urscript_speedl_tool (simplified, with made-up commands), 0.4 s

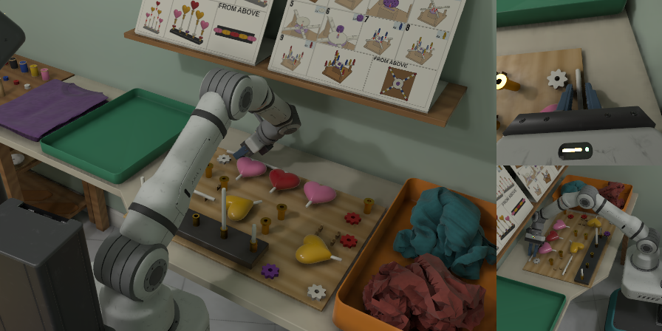R -5 880 1339, -57 74 35, 53 0 85, 24. Base. Camera 1685, 1 57 82, 100 -2 0

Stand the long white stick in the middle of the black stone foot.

speedl(in_tool([-0.001, 0.000, 0.001, 0.00, 0.00, 0.00]), a=5)
rq_move(255)
set_base([0.000, 0.000, 0.000])
